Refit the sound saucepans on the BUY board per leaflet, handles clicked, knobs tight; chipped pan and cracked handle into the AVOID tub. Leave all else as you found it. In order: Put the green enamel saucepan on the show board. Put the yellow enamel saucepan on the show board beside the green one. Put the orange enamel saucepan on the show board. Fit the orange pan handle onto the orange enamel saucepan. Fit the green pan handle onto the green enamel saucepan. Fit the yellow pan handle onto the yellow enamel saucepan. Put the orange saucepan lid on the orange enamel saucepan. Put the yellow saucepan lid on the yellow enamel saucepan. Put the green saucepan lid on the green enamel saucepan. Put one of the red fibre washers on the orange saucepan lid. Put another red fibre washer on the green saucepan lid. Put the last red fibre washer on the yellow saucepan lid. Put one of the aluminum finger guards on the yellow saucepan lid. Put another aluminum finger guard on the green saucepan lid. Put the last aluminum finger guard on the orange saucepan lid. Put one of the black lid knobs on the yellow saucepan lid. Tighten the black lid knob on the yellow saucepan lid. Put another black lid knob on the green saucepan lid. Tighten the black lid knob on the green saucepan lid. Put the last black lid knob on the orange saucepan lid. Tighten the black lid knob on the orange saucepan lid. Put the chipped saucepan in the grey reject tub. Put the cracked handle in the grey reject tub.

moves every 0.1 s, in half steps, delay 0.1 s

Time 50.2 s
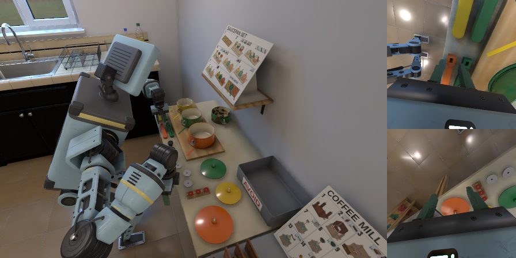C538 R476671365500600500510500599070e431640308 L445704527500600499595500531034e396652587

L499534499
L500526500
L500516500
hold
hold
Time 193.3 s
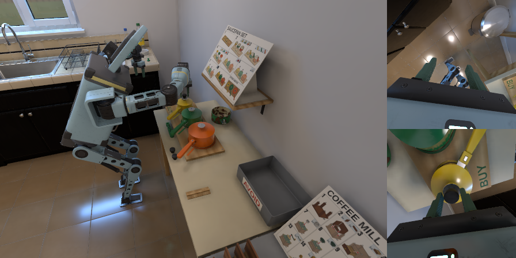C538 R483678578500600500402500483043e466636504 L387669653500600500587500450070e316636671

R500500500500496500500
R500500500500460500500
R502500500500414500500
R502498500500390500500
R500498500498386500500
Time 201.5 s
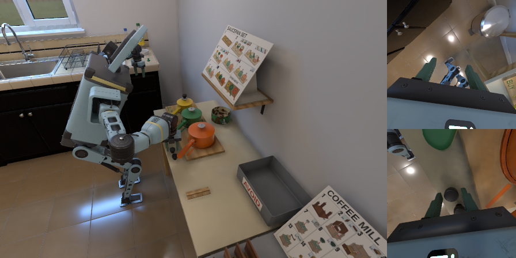C538 R468706465500600500599500514045e426642401 L387669653500600500587500450070e316636671

hold
R500500500500500500460
R502500500500500500460
R502500500500500500462
hold
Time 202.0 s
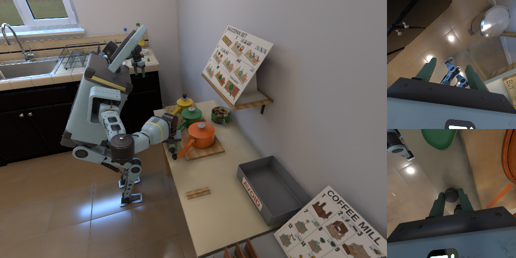C538 R469706465500600500599500514032e426642401 L387669653500600500587500450070e316636671

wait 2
R500478500
R502454504500494500500
R509438522500464500500
R517434544500434500500e545496525
R528442571500422502500e573498546
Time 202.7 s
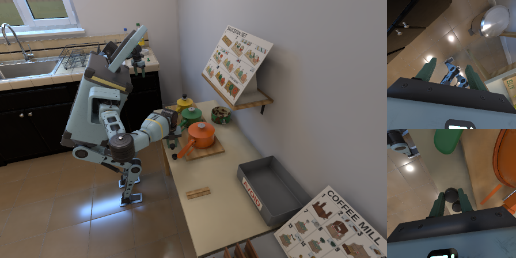C538 R470696468500600500595500532032e431641403 L387669653500600500587500450070e316636671

R537452591500422502500e590502565
R539460599500424500500e592502579
R541462601500424500500e584498582
R541464601500420500500
R539466601500416500500
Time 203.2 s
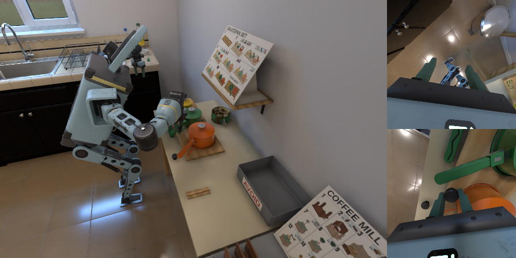C538 R481682496499600500540501592032e455640425 L387669653500600500587500450070e316636671

R539466603502414500500
R541464601502414498500
R541464601500414498500e543476603
R541466601500414500500e533458601
R539468599500418500500e523454601
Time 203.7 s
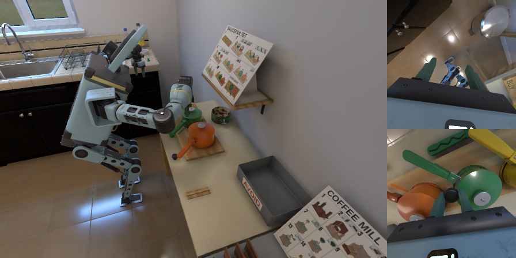C538 R492672524499600499460500592032e468635453 L387669653500600500587500450070e316636671

R537470591502426498500
R526488563502446498500
R515508532500468498500
R508512512500486498500
hold
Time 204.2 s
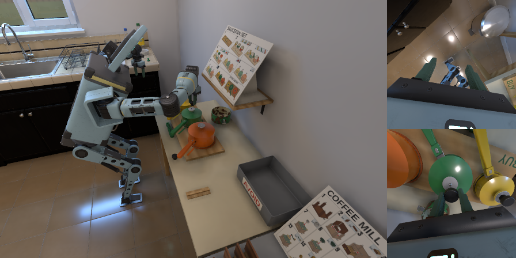C538 R498670539500600499425500566032e471631469 L387669653500600500587500450070e315636671

R500502500
hold
R500502500
hold
hold
hold
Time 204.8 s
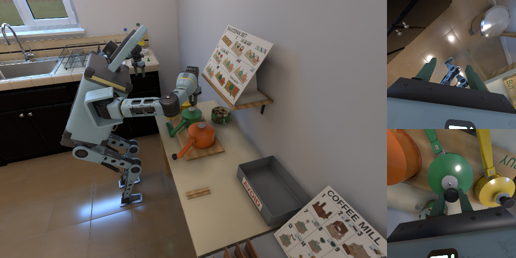C538 R499670539500600500425500566032e471631469 L387669653500600500587500450070e315636671

R490508488
R485516478
R489518482
R494516494
R498510500
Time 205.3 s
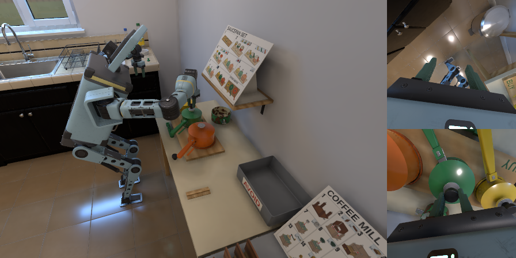C538 R496674536500600500425500566032e470633465 L387669653500600500587500450070e315636671

R500504500
hold
hold
R500504500500546500500
R500504500500592500500
R500504500500610500500
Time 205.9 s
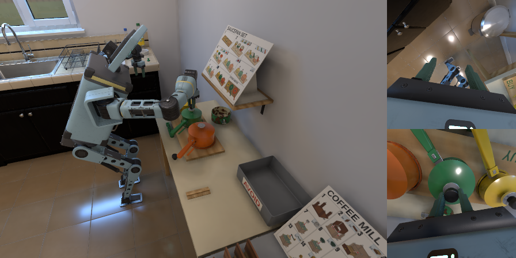C538 R496674536500600500451500587032e470634465 L387669653500600500587500450070e315636671

R500504500500612500500
R500504502500612500500
R500504502500612500500e500494500
R500504502500612500500
R500504500500612500500
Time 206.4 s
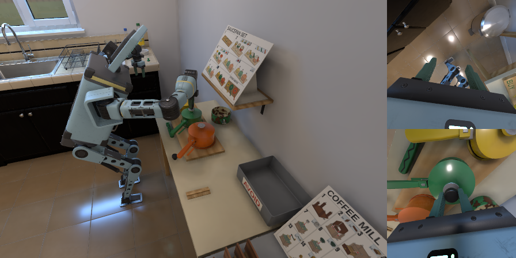C538 R496674536500600500561500580032e470633465 L387669653500600500587500450070e316636671

R500504500500612500500
R502504502500614498500
R502504502500614498500
R502504500500612498500e500494500
R502504500500612498500
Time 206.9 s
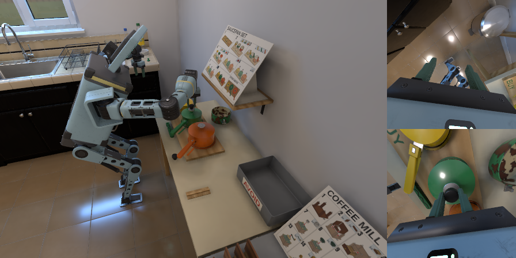C538 R496674536499600500599501486032e470633465 L387669653500600500587500450070e316636671

R502504500500612498500
R502504500500612498500
R502504500500612498500
R502504500500612498500
R502504500498612498500e500494502
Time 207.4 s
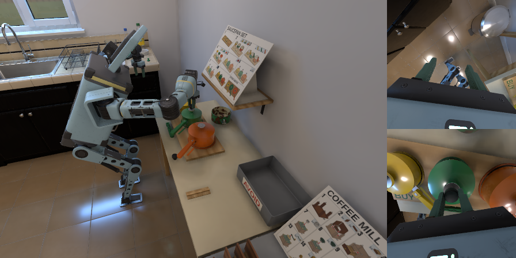C538 R496674536500600501536501407032e470633464 L387669653500600500587500450070e316636671

R502504500498614500500
R502504500498612500500
R500504500498612498500
R500504500498612500500e500494502
R500504500498612500500
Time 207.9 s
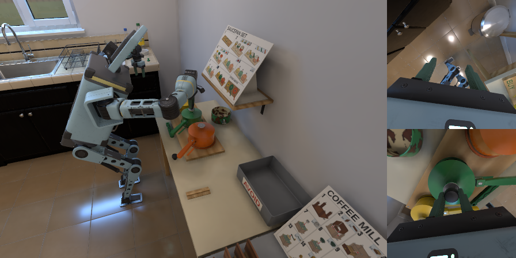C538 R496674536500600500445500416032e470631464 L387669653500600500587500450070e316636671

R500504498498612500500
R500504500500612500500
R500504500500606500500
R500504500500566500500
R500504500500524500500
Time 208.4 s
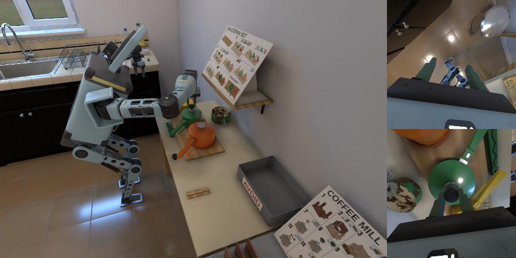C538 R496674536500600500400500493032e470631464 L387669653500600500587500450070e316636671

hold
hold
R500500500
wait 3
R500500500500500500511
hold
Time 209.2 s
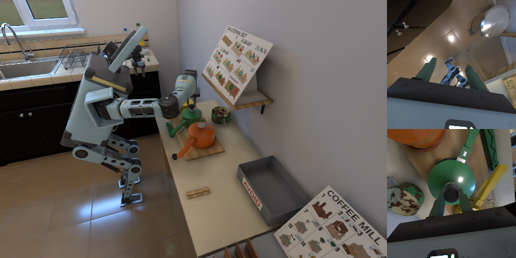C538 R496674536500600500400500494039e470631464 L387669653500600500587500450070e316636671

hold
hold
R500500500500496500500
R500502500500462500500
R500504500500420502500
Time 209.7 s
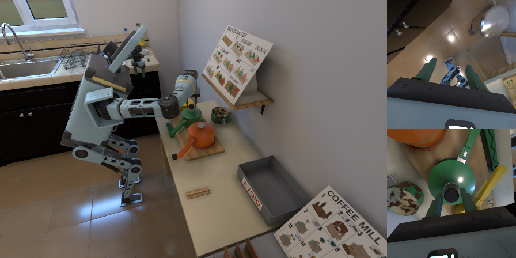C538 R496674536500600500402500482043e470631464 L387669653500600500587500450070e316636671

R500504500500396502500
R500502500500388500500
R500500500500386500500
R500500500500386500500
R500500500500386500500
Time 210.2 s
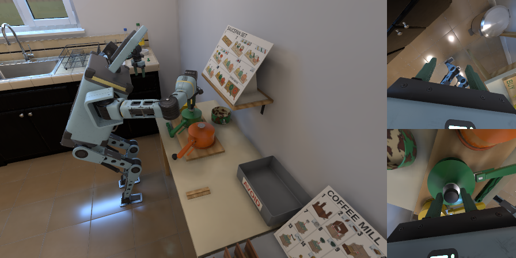C538 R496675536500600500466500406043e470633465 L387669653500600500587500450070e316636671

R500500500500386500500
R500500500500384500500e500496500
R500500500500384500500
R502500500500386500500
R500500500500386500500
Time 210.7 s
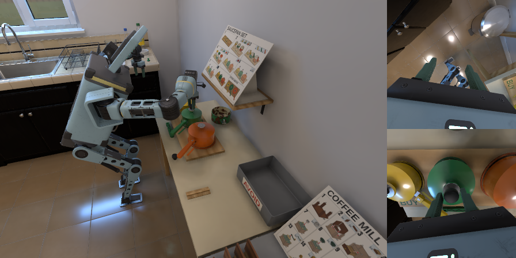C538 R496675536500600500568500427043e470633465 L387669653500600500587500450070e316637671

R500500500500386500500
R500500500500386500500
R500500500500386500500
R500500500500386500500
R500500500500386502500e500496500
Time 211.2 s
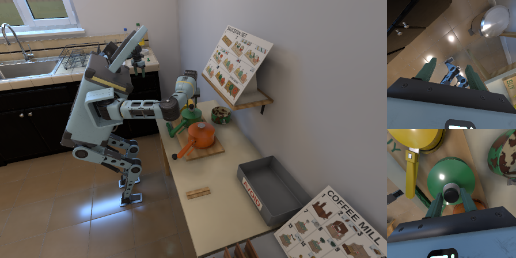C538 R496675536501600500596499527043e471634464 L387669653500600500587500450070e316637671

R500500500498386502500
R500500502500386500500
R500500502500386500500
R500500500500386500500
R500500500500386500500
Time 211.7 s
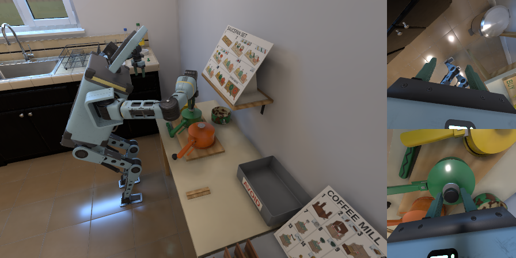C538 R496675536500600500521500598043e471634465 L387669653500600500587500450070e316637671

R500500498500386500500
R500500500500384500500
R500500500498386500500e500496502
R500500500498388500460
R500500500500420500460
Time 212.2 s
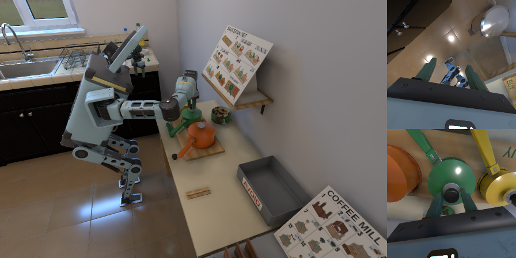C538 R496675536500600500419500558034e471635465 L387669653500600500587500450070e316637671

R500500500500466500460
R500500500500494500490
R500500500500502500490
R500500500500536500490
R500500500500582500500
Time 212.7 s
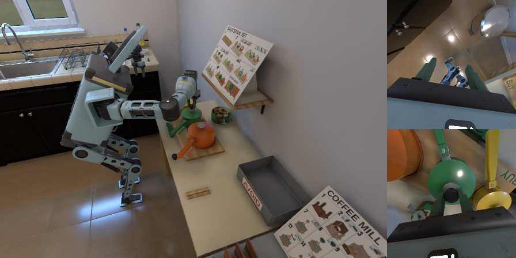C538 R496675536500600500421500561032e471635465 L387669653500600500587500450070e316637671

R500500500500608500500
R500500500500614500500e500492502
R500500500500614500500
R500500500500614500500
R500502500500614500500
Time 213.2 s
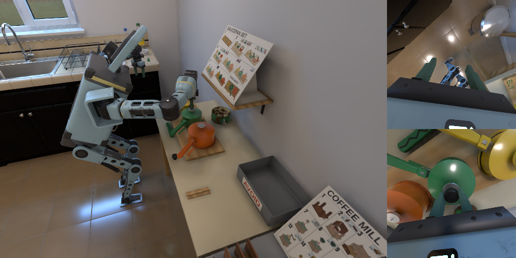C538 R496675536500600500515500599032e471634465 L387669653500600500587500450070e316636671

R500502500500614498500
R500502500500614498500
R502502500500616500500
R502502500502616498500e500494498
R500502500500614498500
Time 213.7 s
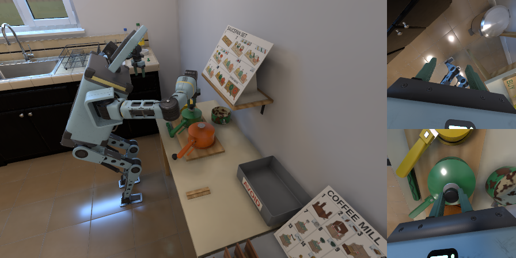C538 R496675536500600500598500522032e471634465 L387669653500600500587500450070e316636671

R500502500500614498500
R500502502500614498500
R500502502500614498500
R502502500500614498500
R502502500500614498500e500490500
